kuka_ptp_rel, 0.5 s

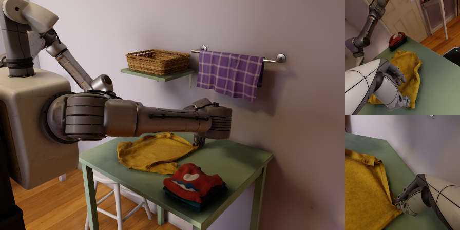R joints 70 40 -80 82 64 -46 38, 761 -103 26, -10 0 -99, 88 48 -9, 0, tips 18 46 134, 27 55 136, 5 54 137, -11 51 131. L joints 102 65 -139 109 -6 24 72, 525 195 90, 0 0 -100, 0 100 0, 36, tips 14 -25 134, 25 -77 135, 7 -77 135, -11 -77 131. Torso joints 656. Base. Camera -284 -814 662, 72 59 -36, 64 -77 0

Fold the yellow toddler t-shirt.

R: PTP_REL {A1 -0.09, A2 -0.01, A3 -0.03, A4 0.03, A5 -0.16, A6 0.06, A7 0.09}
L: PTP_REL {A1 -9.31, A2 -4.86, A3 5.79, A4 -7.77, A5 -1.93, A6 1.89, A7 -2.87}
L: GRIP(34.6)
L: SET_thumb({thumb_x 0.5, thumb_y 1.1, thumb_z 0.9})
L: SET_index({index_x 0.0, index_y 0.5, index_z 0.8})
L: SET_middle({middle_x 0.0, middle_y 1.8, middle_z 1.0})
SET_torso({t1 1.3})
